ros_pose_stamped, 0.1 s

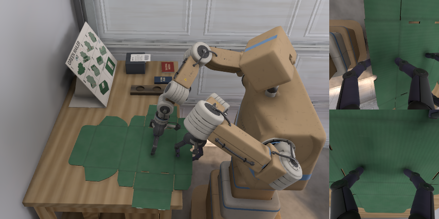R 460 -14 837, 21 0 -98, 1 100 1, 96, tips 0 -57 145, 0 55 146. L 320 48 836, 29 0 -96, 96 -1 29, 50, tips 0 33 147, 0 -34 147. Base. Camera 362 853 1825, 5 -74 -67, -100 -7 1
right_pose: {position: {x: 0.4598, y: -0.0143, z: 0.8375}, orientation: {x: 0.005, y: 0.994, z: 0.002, w: 0.107}}
right_gripper: {position: 0.0958}
right_thumb: {thumb_x: 0.0000, thumb_y: -0.0574, thumb_z: 0.1453}
right_index: {index_x: 0.0000, index_y: 0.0550, index_z: 0.1455}
left_pose: {position: {x: 0.3196, y: 0.0480, z: 0.8360}, orientation: {x: 0.703, y: 0.696, z: 0.102, w: 0.103}}
left_gripper: {position: 0.0503}
left_thumb: {thumb_x: 0.0000, thumb_y: 0.0333, thumb_z: 0.1466}
left_index: {index_x: 0.0000, index_y: -0.0336, index_z: 0.1473}
base: {forward: 0.0000, left: 0.0000, turn_left: 0.000}

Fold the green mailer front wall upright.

right_pose: {position: {x: 0.4598, y: -0.0148, z: 0.8254}, orientation: {x: 0.005, y: 0.995, z: -0.001, w: 0.104}}
right_gripper: {position: 0.0970}
right_thumb: {thumb_x: 0.0000, thumb_y: -0.0558, thumb_z: 0.1461}
right_index: {index_x: 0.0000, index_y: 0.0575, index_z: 0.1472}
left_pose: {position: {x: 0.3280, y: 0.0526, z: 0.8547}, orientation: {x: 0.703, y: 0.696, z: 0.101, w: 0.102}}
left_gripper: {position: 0.0370}
left_thumb: {thumb_x: 0.0000, thumb_y: 0.0325, thumb_z: 0.1464}
left_index: {index_x: 0.0000, index_y: -0.0310, index_z: 0.1469}
base: {forward: 0.0000, left: 0.0001, turn_left: 0.000}
